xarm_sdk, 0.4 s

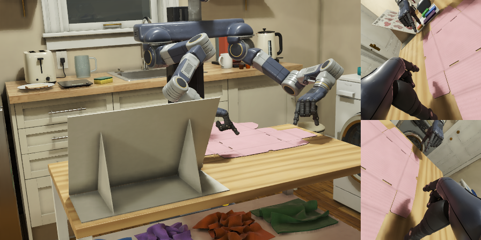R 609 -184 74, 16 17 -97, 14 97 20, 72, tips 15 -12 123, 15 105 124, 6 44 74, -10 41 67, -22 39 60. L 610 175 75, 17 -17 -97, -14 97 -19, 71, tips 15 12 123, 15 -104 124, 6 -44 74, -10 -40 66, -21 -39 59. Base. Camera 1920 -873 494, -90 37 -23, 39 92 -5
right.set_servo_cartesian([609.4, -184.1, 74.0, 168.6, 7.7, 170.1])
right.set_gripper_position(634)
right.move_thumb(15.1, -12.1, 123.1)
right.move_index(14.7, 105.2, 123.8)
right.move_middle(6.1, 43.8, 74.2)
right.move_ring(-10.3, 40.6, 66.6)
right.move_little(-21.7, 38.7, 59.7)
left.set_servo_cartesian([610.3, 174.8, 75.2, -168.8, 8.1, -170.1])
left.set_gripper_position(629)
left.move_thumb(15.0, 12.2, 122.9)
left.move_index(15.2, -104.1, 124.3)
left.move_middle(6.3, -43.7, 74.5)
left.move_ring(-10.1, -40.1, 66.0)
left.move_little(-21.4, -39.0, 59.5)
base.move(0.0, 0.0, 0.0)

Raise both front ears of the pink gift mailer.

right.set_servo_cartesian([610.0, -177.1, 22.3, 172.0, 8.0, 169.2])
right.set_gripper_position(486)
right.move_thumb(15.1, -1.1, 124.0)
right.move_index(14.7, 94.2, 124.8)
right.move_middle(6.0, 43.8, 74.1)
right.move_ring(-10.4, 40.6, 66.5)
right.move_little(-22.3, 38.4, 60.1)
left.set_servo_cartesian([616.0, 172.1, 23.2, -172.2, 8.2, -170.6])
left.set_gripper_position(430)
left.move_thumb(15.2, -4.6, 121.4)
left.move_index(15.2, -92.1, 125.3)
left.move_middle(6.2, -43.4, 75.2)
left.move_ring(-10.1, -39.9, 66.0)
left.move_little(-21.6, -39.0, 59.4)
base.move(0.0, -0.2, 0.0)
